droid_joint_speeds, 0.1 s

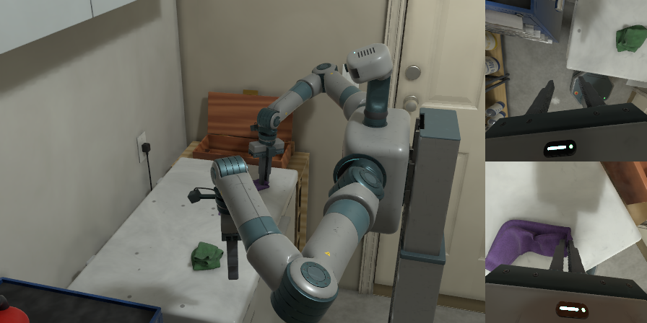R joints 98 65 -111 131 -99 73 -67, 457 -316 865, 6 5 -100, -73 -68 -8, 10. L joints 123 87 -99 138 109 -104 73, 342 423 1043, 0 0 -100, 33 -94 0, 63. Torso joints 669. Base. Camera 5 1402 1854, 27 -85 -45, -96 -29 -2

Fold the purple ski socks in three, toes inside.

[-0.02, 0.00, 0.00, 0.00, -0.02, -0.01, 0.00, 0.98, 0.00, 0.00, 0.00, 0.00, 0.00, 0.00, 0.00, 0.51, 0.000, 0.000, 0.000, 0.00]
